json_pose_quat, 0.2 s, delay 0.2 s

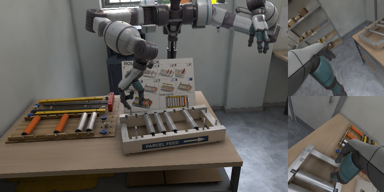R 815 -303 1017, 0 21 -98, 7 -98 -21, 21, tips 22 29 153, 22 87 155, 9 54 93. L 524 379 1180, 0 0 -100, -100 0 0, 119, tips 21 14 152, 30 -130 154, 6 -130 154. Base. Camera 1812 -271 1512, -91 1 -42, 4 100 -5
{"right": {"position": [0.815, -0.303, 1.017], "rotation": [0.104, -0.994, -0.038, -0.002], "gripper": 0.021, "thumb": [0.022, 0.029, 0.153], "index": [0.022, 0.087, 0.155], "middle": [0.009, 0.054, 0.093]}, "left": {"position": [0.524, 0.379, 1.180], "rotation": [0.001, 0.707, -0.707, 0.001], "gripper": 0.119, "thumb": [0.021, 0.014, 0.152], "index": [0.030, -0.130, 0.154], "middle": [0.006, -0.130, 0.154]}, "base": [0.000, 0.000, 0.000]}

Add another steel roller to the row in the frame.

{"right": {"position": [0.784, -0.398, 1.016], "rotation": [0.100, -0.995, -0.025, -0.003], "gripper": 0.020, "thumb": [0.021, 0.029, 0.153]}, "left": {"position": [0.524, 0.378, 1.180], "rotation": [0.000, 0.707, -0.707, 0.000]}}
